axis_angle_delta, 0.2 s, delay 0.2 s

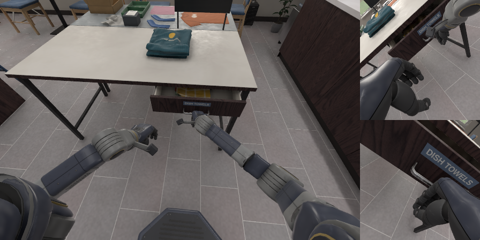R 610 -25 650, 13 10 -99, 99 3 14, 0, tips 15 41 124, 21 51 126, 4 48 125, -13 51 122, -28 53 110. L 402 152 783, 6 -9 -99, -98 20 -7, 40, tips 15 -19 124, 21 -75 125, 4 -75 125, -13 -75 122, -28 -77 110. Base. Head 5 52. Camera 108 7 1330, 61 5 -79, 9 -100 0

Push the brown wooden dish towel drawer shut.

right position: 4.2 0.0 -0.1; rotation: 0.03 -0.93 -0.37 1.4; thumb: 0.1 0.3 -0.1; index: 0.0 -0.2 -0.1; middle: 0.0 0.0 0.0; ring: 0.0 0.0 0.0; little: 0.0 0.0 0.0
left position: 0.0 0.0 0.0; thumb: 0.0 0.0 0.0; index: 0.0 0.0 0.0; middle: 0.0 0.0 0.0; ring: 0.0 0.0 0.0; little: 0.0 0.0 0.0
base: 0.0 0.0 0.0
